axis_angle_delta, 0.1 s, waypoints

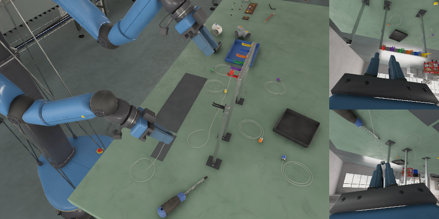R 716 -53 185, 74 25 -63, -51 82 -27, 11. L 760 183 380, 71 -1 -71, 2 100 0, 28. Camera 902 -429 766, -31 61 -73, 91 42 -3

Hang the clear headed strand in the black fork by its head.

right position: 2.1 2.9 5.1; rotation: 0.50 -0.69 -0.51 17.1; gripper: 0.0
left position: 0.0 0.1 -0.1; rotation: 0.43 0.82 -0.36 0.4
